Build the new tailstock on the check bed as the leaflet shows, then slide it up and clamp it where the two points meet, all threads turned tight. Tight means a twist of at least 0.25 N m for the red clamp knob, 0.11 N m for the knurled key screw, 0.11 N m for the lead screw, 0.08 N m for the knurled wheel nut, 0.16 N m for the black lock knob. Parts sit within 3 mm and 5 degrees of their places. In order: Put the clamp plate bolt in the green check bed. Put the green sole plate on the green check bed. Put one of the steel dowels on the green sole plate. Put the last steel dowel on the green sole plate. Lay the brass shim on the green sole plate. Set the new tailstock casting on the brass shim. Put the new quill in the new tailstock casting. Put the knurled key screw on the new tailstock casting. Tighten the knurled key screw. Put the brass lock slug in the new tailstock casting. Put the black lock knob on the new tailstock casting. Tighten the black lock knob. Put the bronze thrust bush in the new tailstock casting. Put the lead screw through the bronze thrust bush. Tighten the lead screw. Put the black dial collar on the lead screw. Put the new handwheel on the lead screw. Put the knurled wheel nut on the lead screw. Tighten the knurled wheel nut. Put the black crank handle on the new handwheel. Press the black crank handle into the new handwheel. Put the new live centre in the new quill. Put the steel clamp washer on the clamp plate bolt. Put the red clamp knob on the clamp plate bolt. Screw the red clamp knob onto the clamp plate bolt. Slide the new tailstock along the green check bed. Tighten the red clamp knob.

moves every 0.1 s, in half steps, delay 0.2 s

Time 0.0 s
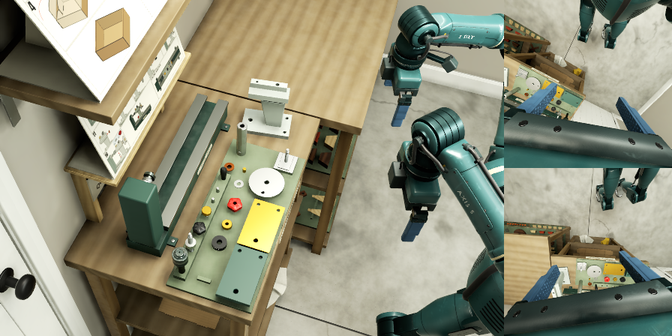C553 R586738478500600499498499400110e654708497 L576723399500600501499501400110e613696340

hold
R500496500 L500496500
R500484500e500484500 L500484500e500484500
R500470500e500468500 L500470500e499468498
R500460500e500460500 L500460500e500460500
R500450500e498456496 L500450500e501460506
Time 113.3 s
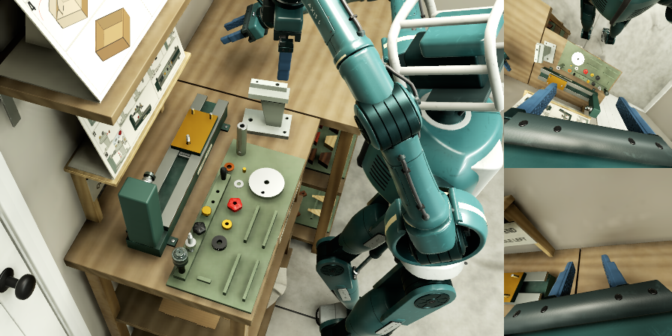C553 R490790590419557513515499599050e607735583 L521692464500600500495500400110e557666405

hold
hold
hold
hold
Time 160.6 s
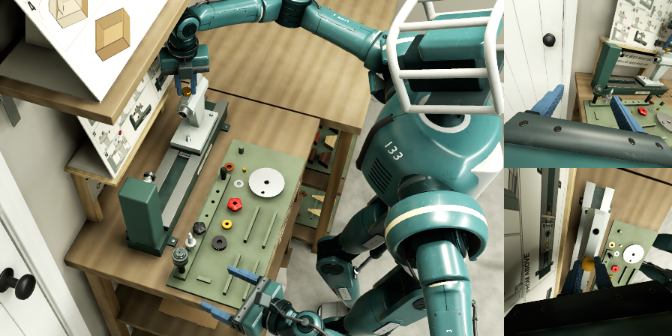C553 R470765508501600501600499504023e532727546 L492782389420527553555499583086e592747313

R498500501500604500500
R498500501500604500500e503496501
R498500501501604502500
R498500501501604502500
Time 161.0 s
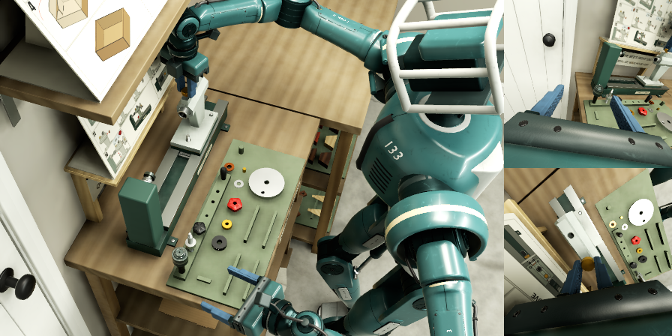C553 R470765508501600501573500432023e532728546 L492782389420527553555499583086e592747313

R498500501500604500500
R498500501500602500500e500498500
R498500501501604502500
R498500501501604502500
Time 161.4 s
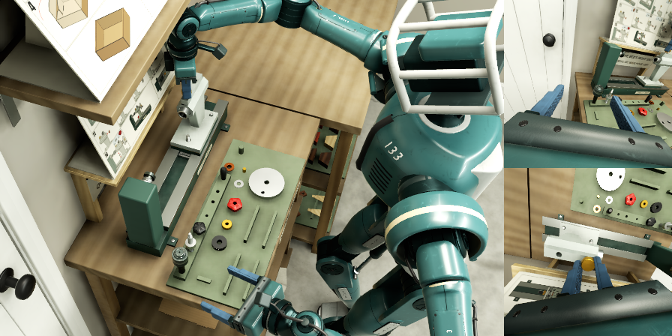C553 R470765508501600500502500400023e532728546 L492782389420527553555499583086e592747313

R498500501501604502500
R498500501500604500500e500496500
R498500501500604500500
R498500501501604502500
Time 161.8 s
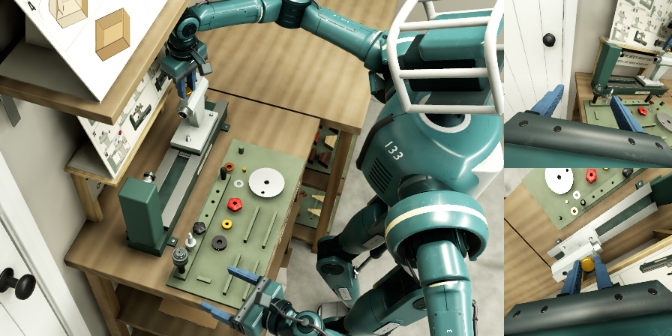C553 R470765508501600500430501428023e532728546 L492782389420527553555499583086e592747313

R498500501501604502500
R498500501500604500500e503496501
R499500503500604500500
R499500503500596500500
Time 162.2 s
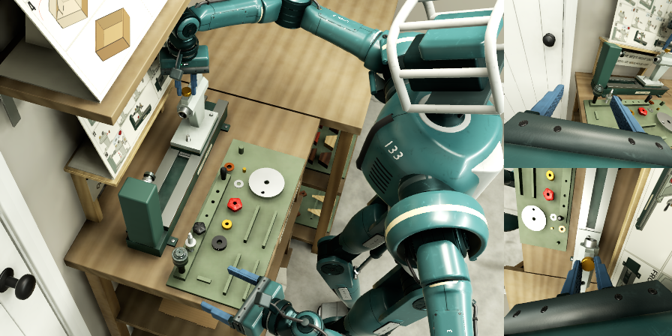C553 R470765508501600500400501500023e532728546 L492782389420527553555499583086e592747313

R499500503500560500500
hold
hold
hold
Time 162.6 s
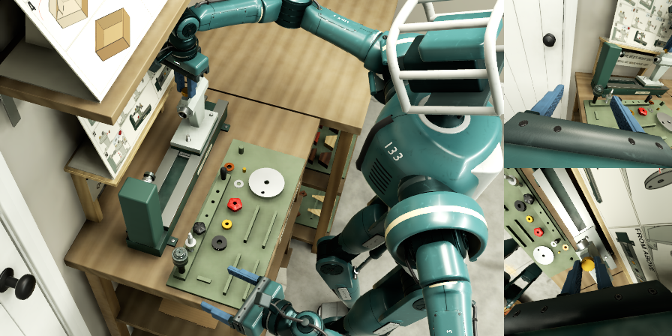C553 R470765508501600500420501560023e532728546 L492782389420527553555499583086e592747313

R500500500502454499510
R500500500502408499508
R500500500500390500500e501496502
R500502500500390500500
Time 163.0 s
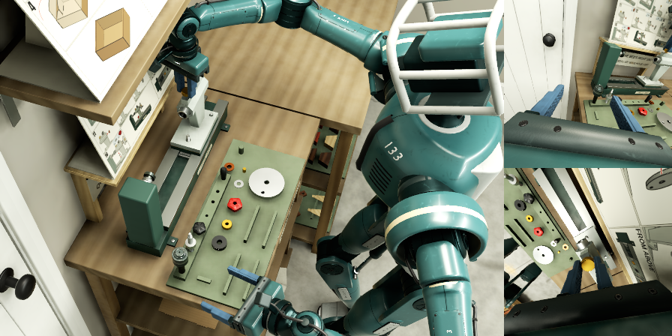C553 R470765508501600501413500550026e532728546 L492782389420527553555499583086e592747313

R500500500500390500500
R500500500499390498500
R500500500499390498500e503496501
R500500500500390500500
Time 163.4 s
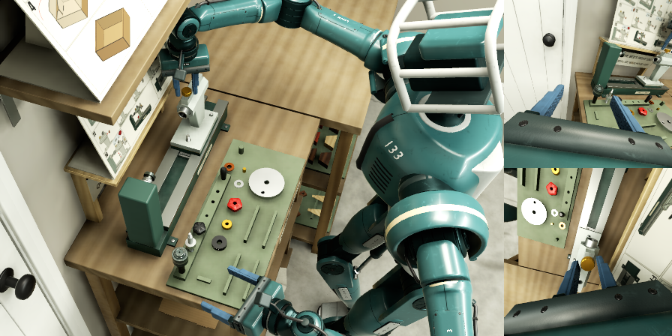C553 R470765508500600501405501469031e532728546 L492782389420527553555499583086e592747313

R500500500500392500500
R500500500500392500500
R500500500500392500500e500496500
R502500499500390500500
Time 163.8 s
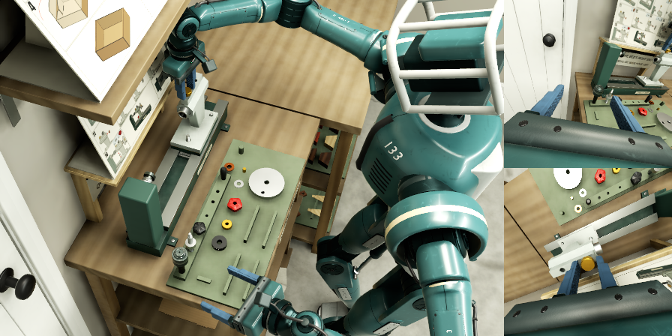C553 R470765508501600501459501409031e532728546 L492782389420526553555499583086e592747313

R502500499500390500500
R500500500502392499500
R500500500502392499500e503494501
R500500500500390500500
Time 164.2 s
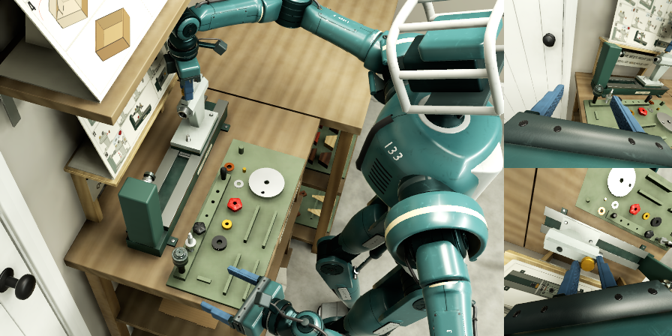C553 R470765508501600500541500409031e532728546 L492782389420527553555499583086e592747313

R500500500500390500500
R500500500500390500500
R500500500500392500500
R500500500500392500500e500494500
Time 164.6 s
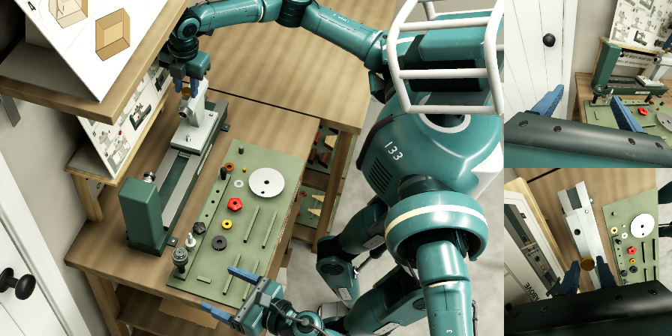C553 R470765508501600501595500469031e532727546 L492782389420527553555499583086e592747313

R500500500500390500500
R500500500500406500486
R500500500500484500500
R500500500500566500500
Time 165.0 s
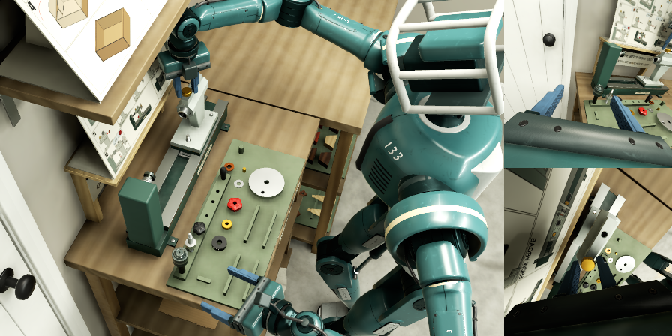C553 R470765508501600501587499550031e532727546 L492782389420527553555499583086e592747313

R500500500500602500500e500496500
R500500500500610500500
R500500500500610500492
R500500500500608500500
